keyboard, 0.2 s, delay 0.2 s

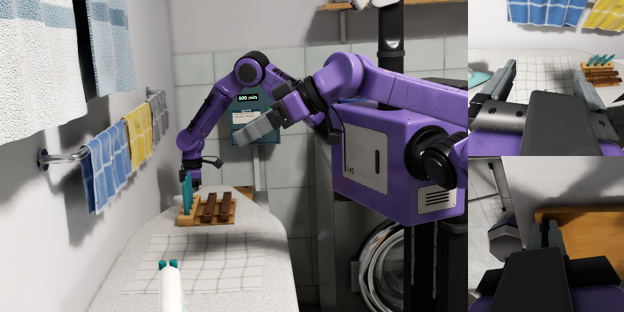R -166 562 1723, -1 100 0, -12 0 99, 13. L 15 192 994, -85 47 23, 26 0 96, 94. Base. Camera 612, -2 23 97, 100 7 0

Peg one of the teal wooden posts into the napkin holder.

R> f3 x13
